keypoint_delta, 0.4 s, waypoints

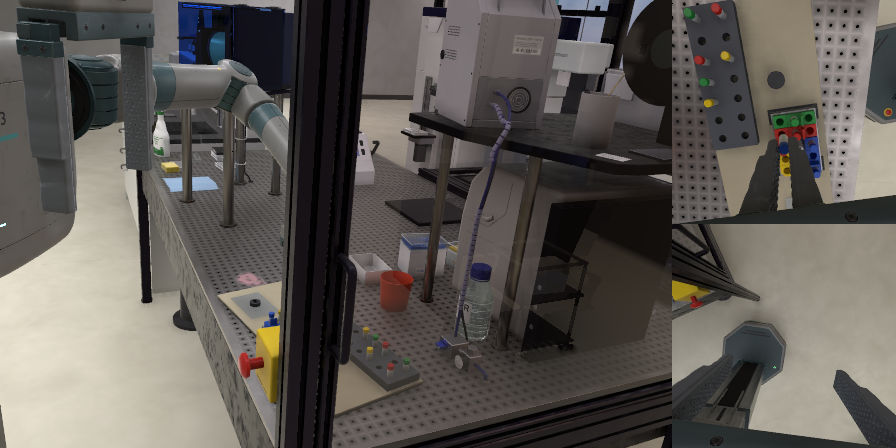R -197 151 505, 0 100 0, -14 0 -99, 128. L -18 591 1173, 1 100 0, -83 1 -56, 12. Base. Camera 1597, 2 34 94, 100 -7 0

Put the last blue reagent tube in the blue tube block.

R501500500499500499499500499 L431515525508500507488500493 B501500500
